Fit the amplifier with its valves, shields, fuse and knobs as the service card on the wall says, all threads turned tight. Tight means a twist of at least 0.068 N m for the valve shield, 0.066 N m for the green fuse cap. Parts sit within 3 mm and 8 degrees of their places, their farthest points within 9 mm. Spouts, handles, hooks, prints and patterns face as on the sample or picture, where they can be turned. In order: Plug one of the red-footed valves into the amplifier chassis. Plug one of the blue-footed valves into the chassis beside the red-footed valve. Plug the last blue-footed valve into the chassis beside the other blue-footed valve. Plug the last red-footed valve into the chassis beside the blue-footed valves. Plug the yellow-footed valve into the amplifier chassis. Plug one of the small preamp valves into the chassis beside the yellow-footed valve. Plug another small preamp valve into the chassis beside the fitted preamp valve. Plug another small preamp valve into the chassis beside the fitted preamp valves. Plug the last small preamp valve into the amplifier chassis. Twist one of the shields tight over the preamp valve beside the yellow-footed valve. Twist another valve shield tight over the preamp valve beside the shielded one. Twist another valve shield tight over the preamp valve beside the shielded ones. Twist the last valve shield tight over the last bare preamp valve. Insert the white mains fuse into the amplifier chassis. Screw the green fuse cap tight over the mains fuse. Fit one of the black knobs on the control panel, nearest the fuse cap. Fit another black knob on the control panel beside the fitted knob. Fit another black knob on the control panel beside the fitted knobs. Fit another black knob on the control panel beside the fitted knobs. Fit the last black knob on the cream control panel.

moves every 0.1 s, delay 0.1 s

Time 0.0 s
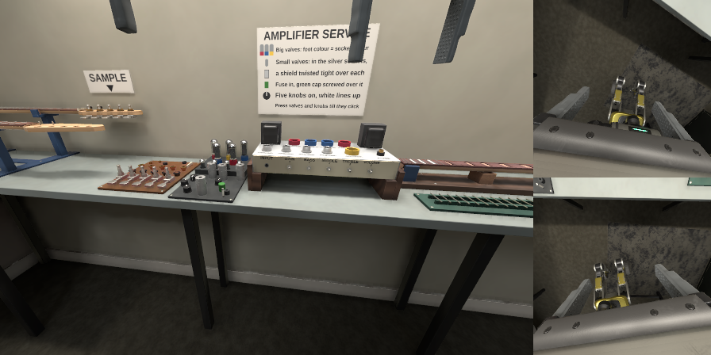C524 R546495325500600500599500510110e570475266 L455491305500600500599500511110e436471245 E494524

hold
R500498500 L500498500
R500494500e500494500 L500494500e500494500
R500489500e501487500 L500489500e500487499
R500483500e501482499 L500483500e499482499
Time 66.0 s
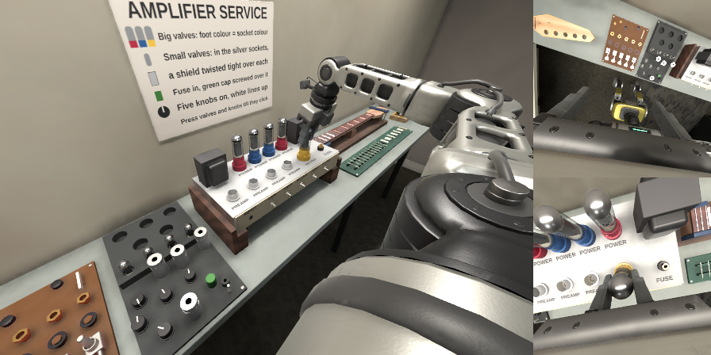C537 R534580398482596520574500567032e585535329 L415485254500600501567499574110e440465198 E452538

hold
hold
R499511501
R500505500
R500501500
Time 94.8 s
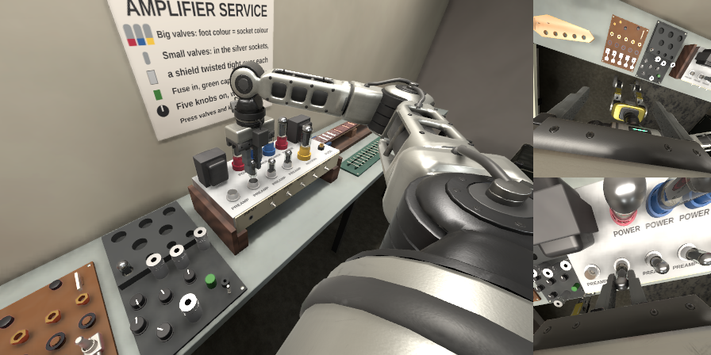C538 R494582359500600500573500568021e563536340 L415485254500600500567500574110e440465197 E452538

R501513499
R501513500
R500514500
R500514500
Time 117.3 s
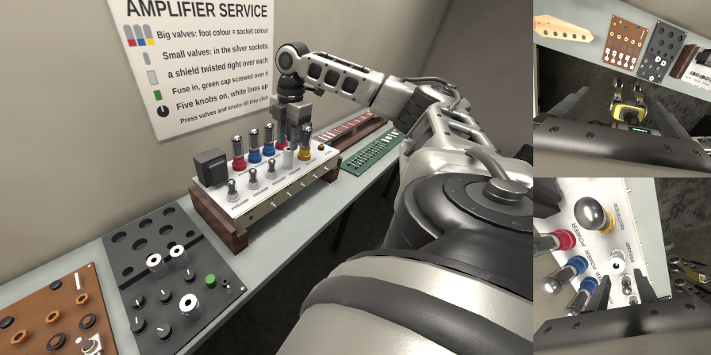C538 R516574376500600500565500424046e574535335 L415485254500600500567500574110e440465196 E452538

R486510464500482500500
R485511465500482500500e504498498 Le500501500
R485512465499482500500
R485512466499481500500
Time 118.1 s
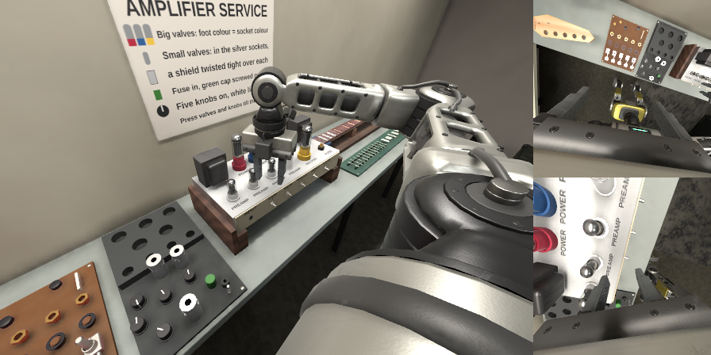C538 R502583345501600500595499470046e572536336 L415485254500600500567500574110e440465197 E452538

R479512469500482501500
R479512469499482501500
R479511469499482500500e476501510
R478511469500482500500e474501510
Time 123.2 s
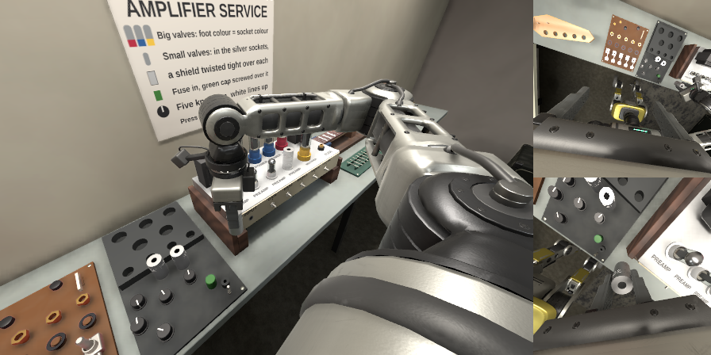C538 R488585325499600500486500599030e560535341 L415485254500600500567500574110e440465196 E452538

R519484534500481500500
R518484535501480500500
R517484535501480500500
R516484535500481500500
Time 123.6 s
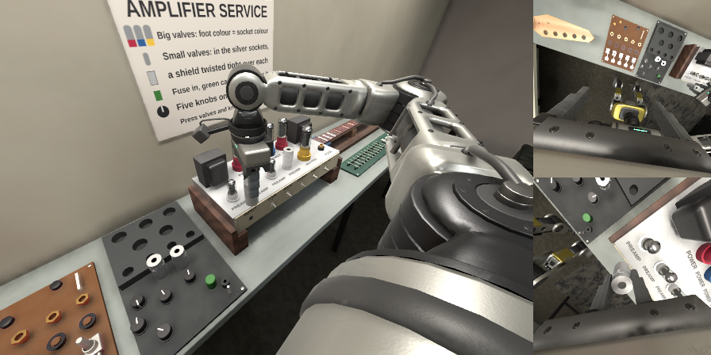C538 R497576342499600499455500589030e568534338 L415485254500600500567500574110e440465196 E452538

R515485536500481500500
R514486538501480500500
R512488539501480500500
R511490539501481500500
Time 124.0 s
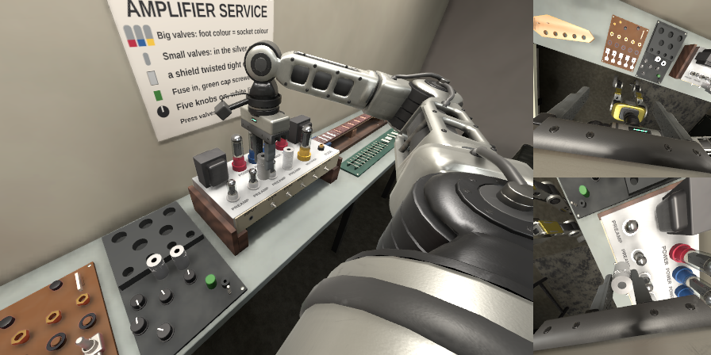C538 R503571356499600499434500575030e570534337 L415485254500600500567500574110e440465196 E452538

R510492537501482500500
R508499529501485500500
R505506518500489500500
R502506508500494500500
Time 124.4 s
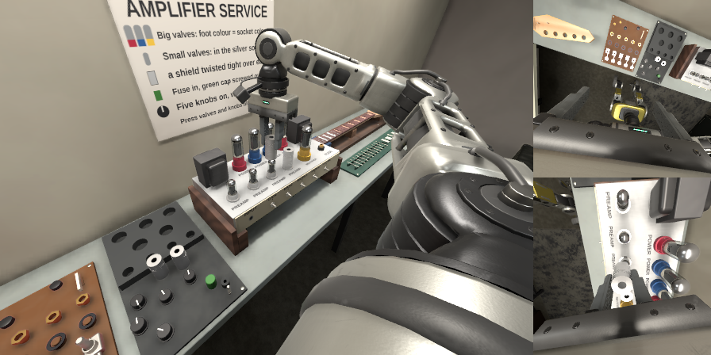C538 R507569370499600499418500557030e569534338 L415485254500600500567500574110e440465196 E452538

hold
R500500500
hold
R500501500500500500506
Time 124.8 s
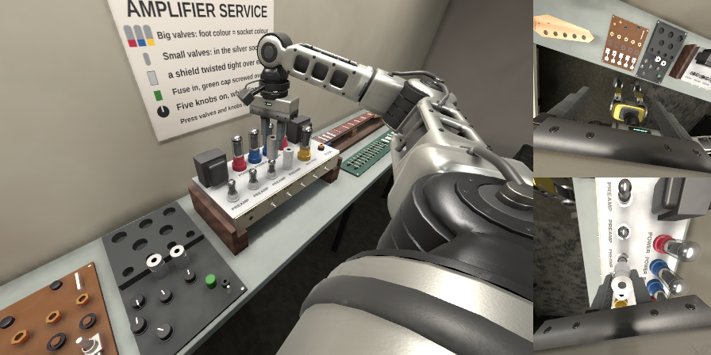C538 R507570371499600499416500554030e569534338 L415485254500600500567500574110e440465196 E452538

R499505500500500499500
R499510500
R500517500
R501523500
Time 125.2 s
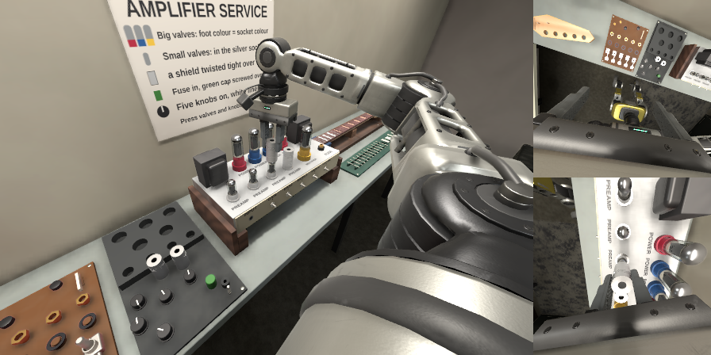C538 R507574371500600499416501554031e569535338 L415485254500600500567500574110e440465196 E452538

R500525500
R500523500
R500517500
R500512500501503500500
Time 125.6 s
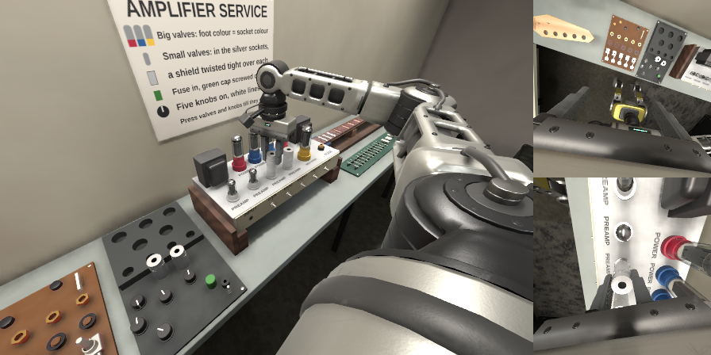C538 R507584371500600499416500554031e570537337 L415485255500600500567500574110e440465196 E452538

R500506500501516500500e502498500
R500502500500530500500e501498501
R500501500500542500500
R500501500500549500500
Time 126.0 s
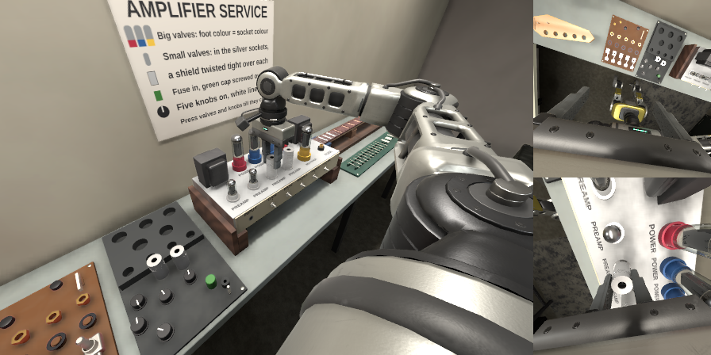C538 R507585371500600500452500588031e570536337 L415485254500600500567500574110e440465197 E452538

R500501500500552500500
R500501500500552500500
R500501500500552500500
R500501500500552500500e502498500
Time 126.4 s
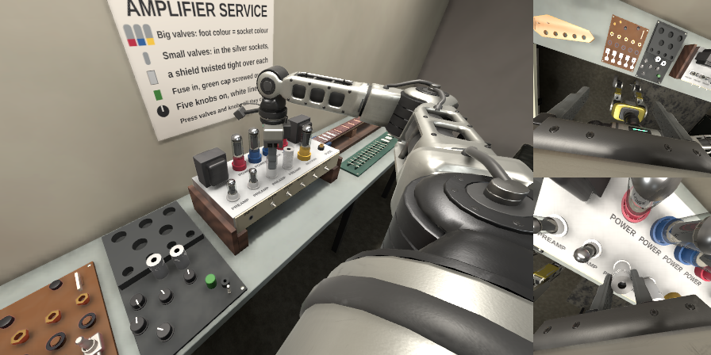C538 R507585371500600500518500598031e570536337 L415485254500600500567500574110e440465197 E452538

R500501500500552500500
R500501500500553500500
R500501500500553500500
R500501500500552500500
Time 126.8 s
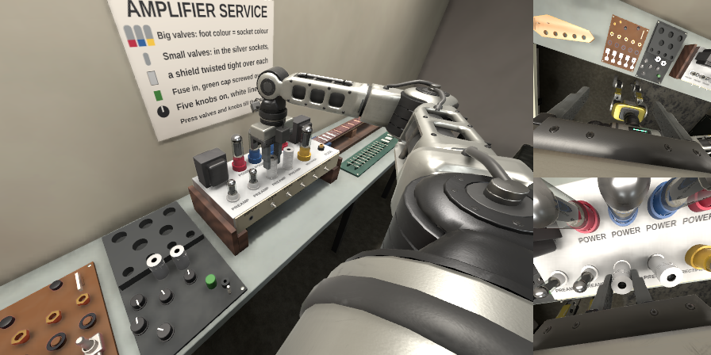C538 R507586371500600500583500556031e570536337 L415485255500600500567500574110e440465196 E452538

R500502500500552500500
R500502500500552500500e501497500
R500502500500552500500 Le500502501
R500502500500553500500
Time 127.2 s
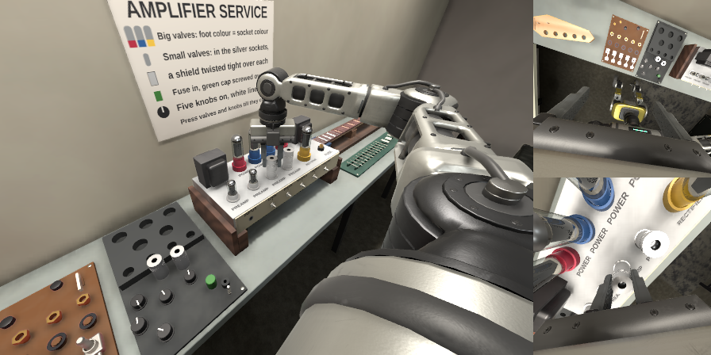C538 R507586371500600500598500482031e570536337 L415485254500600500567500574110e440465196 E452538

R500501500500553500500e500500501
R500501500500551500500
R500501500500542500500
R500501500500531500500
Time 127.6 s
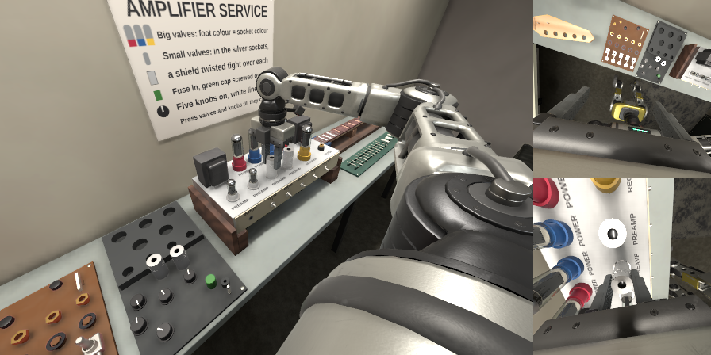C538 R506586371500600500563500423032e570536337 L415485255500600500567500574110e440465197 E452538

R501501500500518500500
hold
hold
R501501501500502500510
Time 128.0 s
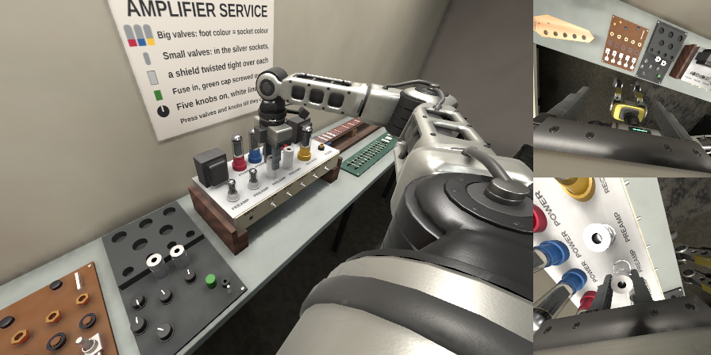C538 R506586371500600500551500414031e570536337 L415485254500600500567500574110e440465196 E452538

R501501501500502500509
hold
hold
hold
hold
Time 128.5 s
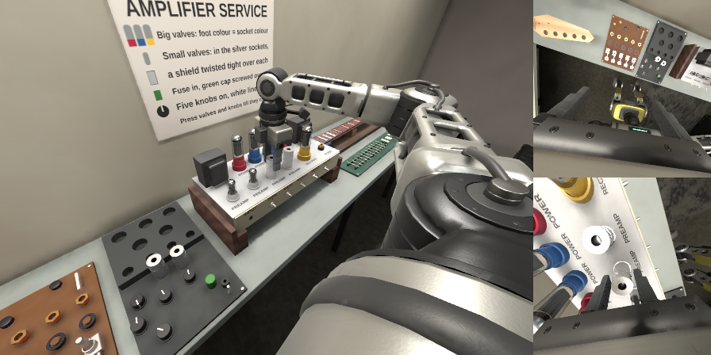C538 R507586371500600500550500413040e570536337 L415485254500600500567500574110e440465196 E452538

R500491500
R500482499500499500500
R499476499500496500500
R498475498500491500500
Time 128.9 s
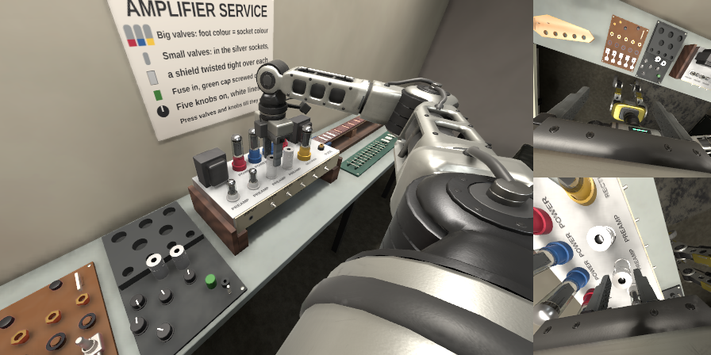C538 R507580371500600500552500415040e570535337 L415485254500600500567500574110e440465196 E452538

R494480492500486500500
R489487486500483500506
R485494483500482500500e493496502
R484498482500481500500e492496503
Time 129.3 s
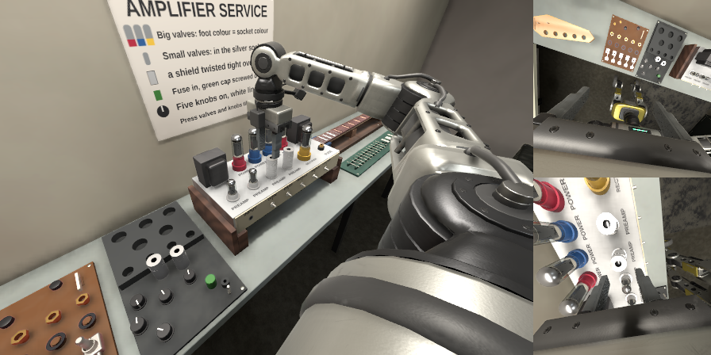C538 R502573366500600501571501429046e567534338 L415485255500600500567500574110e440465196 E452538

R484501481500481500500e492498503
R484502481500482500500
R484503481500482500500
R484503481499481500500
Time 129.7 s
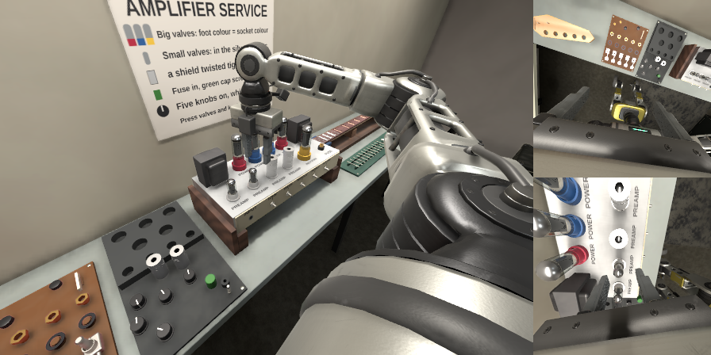C538 R495574358500600501588500452046e564533340 L415485254500600500567500574110e440465197 E452538

R484504481499481500500
R484504481500482500500
R484505481500482500500
R485505482500481500500
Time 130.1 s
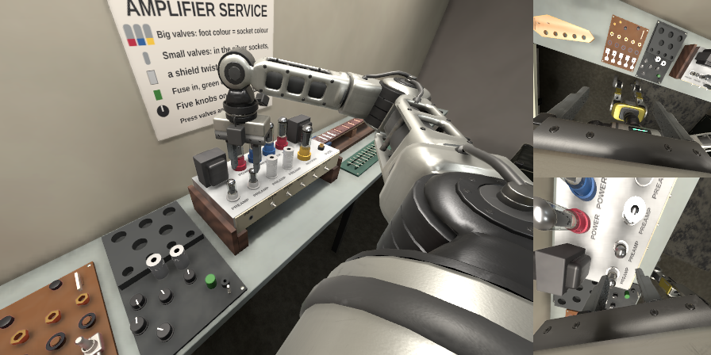C538 R488576349500600501598500478046e559534342 L415485254500600500567500574110e440465197 E452538

R485506482500481500500
R485508482500482500500
R484509483499482500500
R484510484499481500500
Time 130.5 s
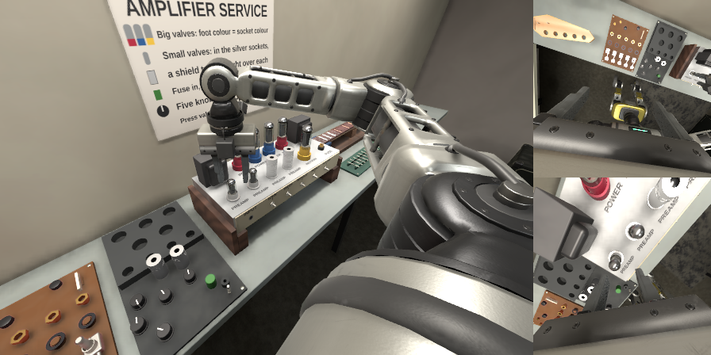C538 R482579342500600500600500507046e553535343 L415485254500600500567500574110e440465197 E452538

R484511485500481500500e485501504
R484512486500482500500e484500503
R483512487500482500500
R483512488500482500500
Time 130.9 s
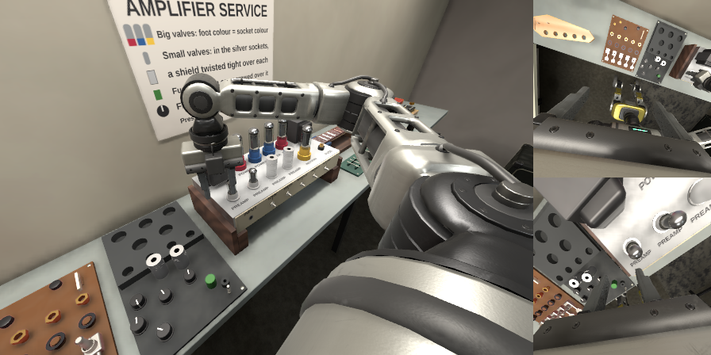C538 R474584335500600500594500534046e545536344 L415485254500600500567500574110e440465197 E452538

R483513488500481500500
R483513488500481500500
R483513488500482500500
R483513488500482501500
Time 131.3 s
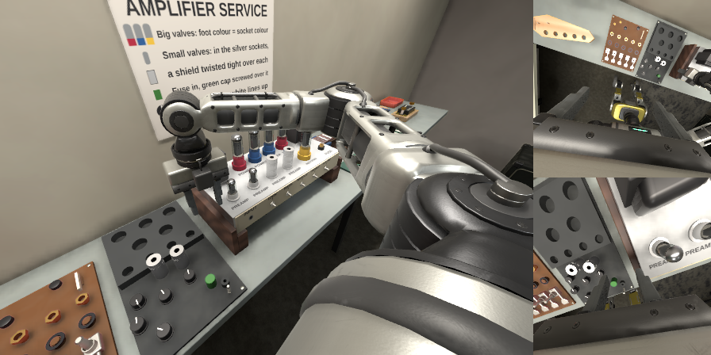C538 R467589330501600500581499559046e537538344 L415485254500600500567500574110e440465197 E452538

R483513488500481501500
R483513489500481500500
R482514489500482500500
R483514489500482500500
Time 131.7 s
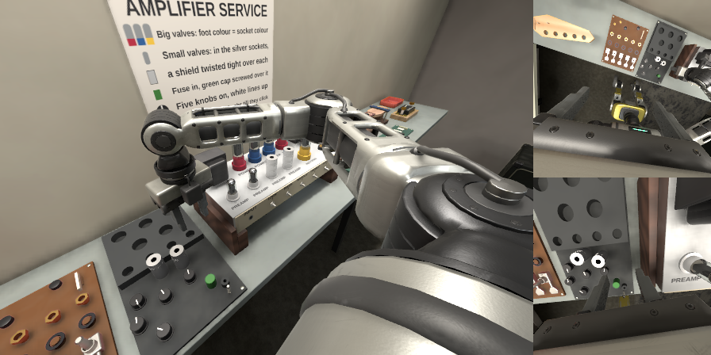C538 R459595325500600500561500579046e529541344 L415485254500600500567500574110e440465197 E452538

R484514489500481500500
R484515489500481500500e481504496
R485517490500482500500e483504496
R486517492500482501500
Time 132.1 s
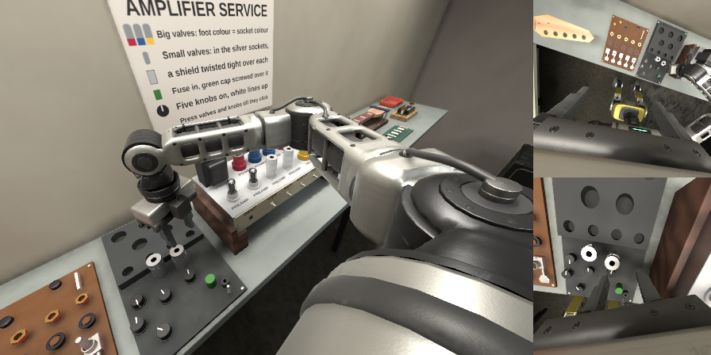C538 R452602320500600500536499593046e521543342 L415485254500600500567500574110e440465197 E452538

R490518494500484500500
R494515496500487500500
R498509498500493500500
hold
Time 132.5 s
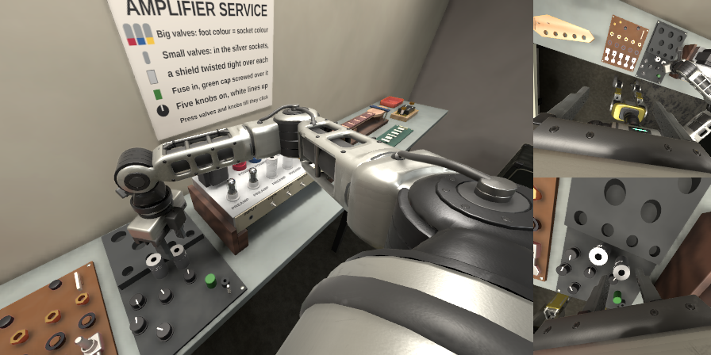C538 R449608319500600500518500598046e517546341 L415485254500600500567500574110e440465197 E452538

hold
R500500500
R500501500
R500507500499500501500
R499514500
R499519500
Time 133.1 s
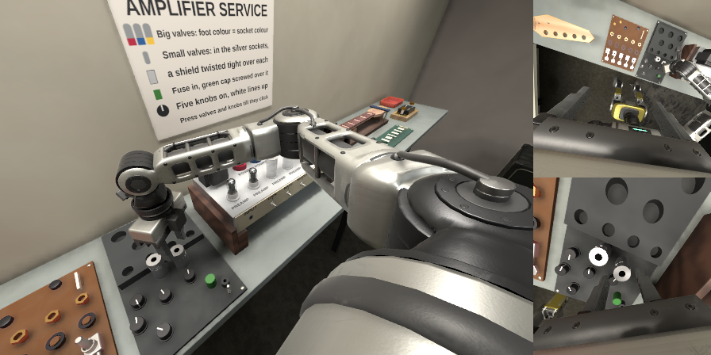C538 R449610319499600500518501598046e518548341 L415485254500600500567500574110e440465197 E452538

R499518500
R500513500
R500507500
R500503500
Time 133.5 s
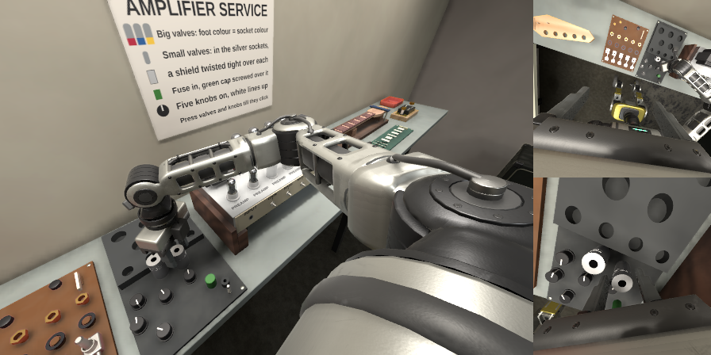C538 R449617319499600500518501598046e517551340 L415485254500600500567500574110e440465197 E452538

hold
hold
R500500500500500500460
R500500500500500500460
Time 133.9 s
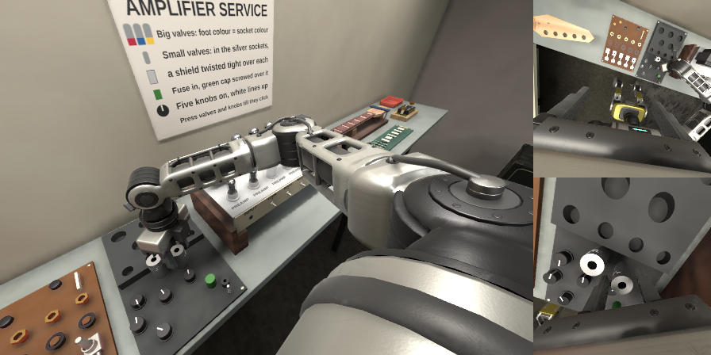C538 R449617319499600500518500598043e517551340 L415485254500600500567500574110e440465197 E452538

R500500500500500500469
hold
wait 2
R500492500500498500500
R501483500500495500500
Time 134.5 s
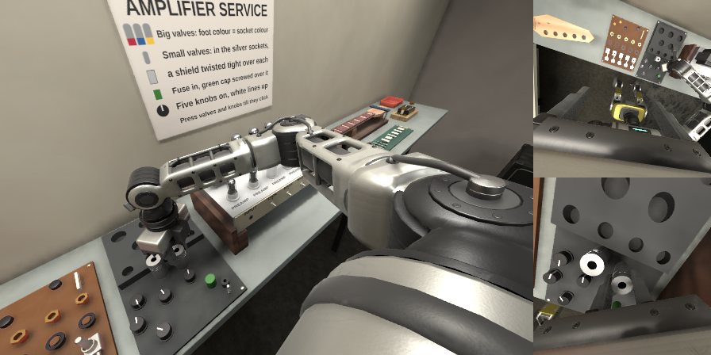C538 R449616318499600500517501599030e518550340 L415485254500600500567500574110e440465197 E452538

R507474504500490500500
R514468507500485500500e515481507
R520467509500483500500
R524469511500482500500
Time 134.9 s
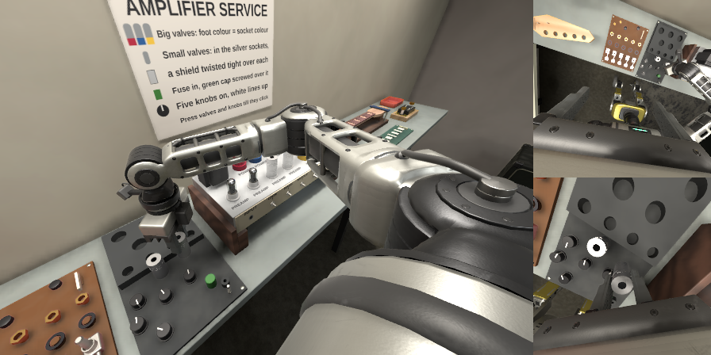C538 R454603321499600500497500600030e524543343 L415485254500600500567500574110e440465197 E452538

R526471512500482500500
R526472513500482499500
R527472513500482499500
R527473513500483500500
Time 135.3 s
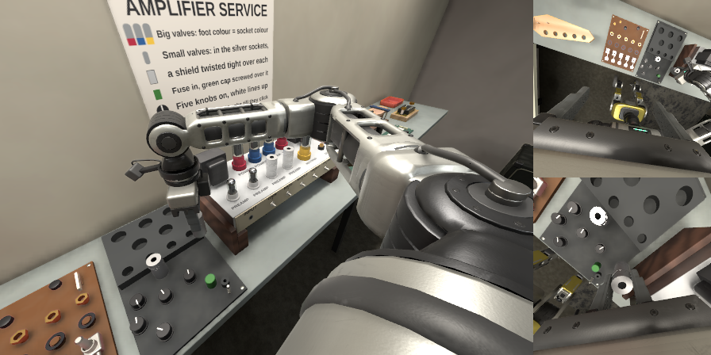C538 R466591327499600500470500595030e536538344 L415485254500600500567500574110e440465197 E452538

R528475514500483500500
R528476515500482500500
R529478517500482499500
R529479519500482499500
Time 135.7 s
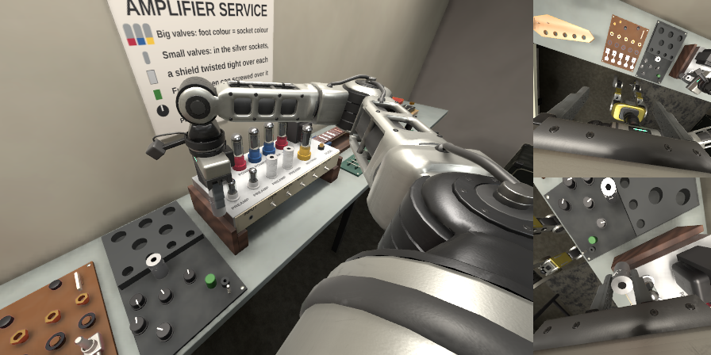C538 R478580333499600500446500584030e550534344 L415485254500600500567500574110e440465197 E452538

R528480521500482500500
R526480524500482500500e527491493
R521481528500482500500e517494495
R515483532501482500500e509498497
